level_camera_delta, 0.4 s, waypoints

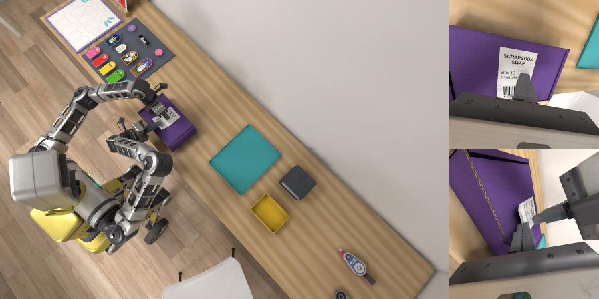R -322 1037 394, 66 46 59, 35 -89 31, 0. L -276 1028 430, 28 94 -19, 60 -33 -73, 0. Base. Camera 1130, 0 97 25, 100 0 0

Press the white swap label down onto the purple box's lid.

R499494499499500500514 L493516493500500500501 B500500500
